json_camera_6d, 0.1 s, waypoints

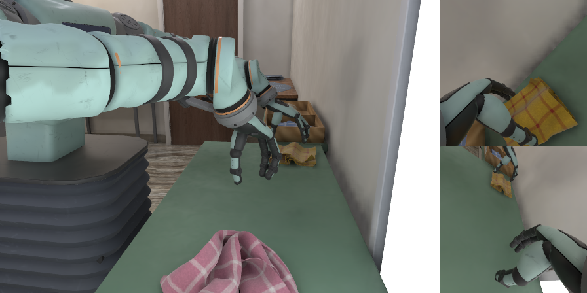R 53 47 558, -3 97 26, 80 -13 59, 46, tips 13 10 104, 18 69 105, 3 69 105. L 183 -19 905, 7 96 27, -99 3 17, 74, tips 13 3 105, 18 -83 106, 4 -85 105. Base. Camera 297, -1 -96 -29
{"right": {"position": [0.053, 0.047, 0.558], "rotation": [-0.599, -0.228, 0.768, 0.800, -0.129, 0.586], "gripper": 0.046, "thumb": [0.013, 0.010, 0.104], "index": [0.018, 0.069, 0.105], "middle": [0.003, 0.069, 0.105]}, "left": {"position": [0.183, -0.019, 0.905], "rotation": [-0.153, 0.281, -0.948, -0.986, 0.027, 0.167], "gripper": 0.074, "thumb": [0.013, 0.003, 0.105], "index": [0.018, -0.083, 0.106], "middle": [0.004, -0.085, 0.105]}, "base": [0.000, 0.000, 0.000]}

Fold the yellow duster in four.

{"right": {"position": [0.053, 0.047, 0.558], "rotation": [-0.599, -0.228, 0.768, 0.800, -0.129, 0.586], "gripper": 0.045, "thumb": [0.013, 0.011, 0.104], "index": [0.018, 0.068, 0.105], "middle": [0.003, 0.069, 0.105]}, "left": {"position": [0.179, -0.020, 0.906], "rotation": [-0.152, 0.281, -0.948, -0.986, 0.025, 0.166], "gripper": 0.069, "thumb": [0.013, 0.000, 0.105], "index": [0.018, -0.079, 0.106], "middle": [0.004, -0.080, 0.105]}, "base": [0.000, 0.000, 0.000]}
